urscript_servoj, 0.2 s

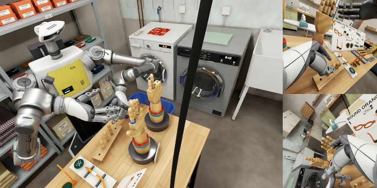R joints 65 31 -5 90 -108 82 -96, 658 -15 324, -10 95 -28, 95 0 -32, 104, tips 9 -10 133, 25 112 135, 7 113 135, -11 113 131. L joints 54 53 -36 121 -124 53 -84, 569 6 124, 5 -84 -55, -100 -4 -2, 15, tips 15 -29 134, 16 -72 136, 7 -47 80, -11 -43 72. Torso joints 608. Base. Camera 1120 -190 728, -62 45 -65, 67 74 -12
servoj([1.1348, 0.5402, -0.0925, 1.5647, -1.8795, 1.4259, -1.6703]) # right
rq_move(0) # right
set_thumb([0.009, -0.010, 0.133]) # right
set_index([0.025, 0.112, 0.135]) # right
set_middle([0.007, 0.113, 0.135]) # right
set_ring([-0.011, 0.113, 0.131]) # right
servoj([0.9404, 0.9326, -0.6363, 2.1058, -2.1667, 0.9307, -1.4649]) # left
rq_move(219) # left
set_thumb([0.015, -0.029, 0.134]) # left
set_index([0.016, -0.072, 0.136]) # left
set_middle([0.007, -0.047, 0.080]) # left
set_ring([-0.011, -0.043, 0.072]) # left
set_torso([0.608])
set_base([0.000, 0.000, 0.0000])

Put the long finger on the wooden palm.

servoj([0.9293, 0.9045, -0.6535, 2.0990, -2.2070, 0.9281, -1.4578]) # left
set_thumb([0.015, -0.029, 0.135]) # left
set_ring([-0.011, -0.044, 0.071]) # left
